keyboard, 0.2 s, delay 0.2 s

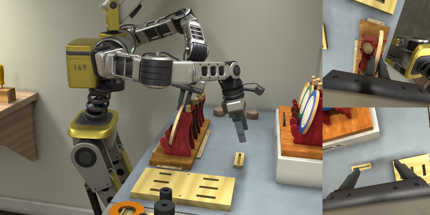R 269 487 1233, 28 96 -7, -25 0 -97, 98. L 76 449 1372, -23 97 6, -94 -24 25, 10. Base. Camera 640, 0 31 95, 100 0 0

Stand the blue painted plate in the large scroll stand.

L> x10
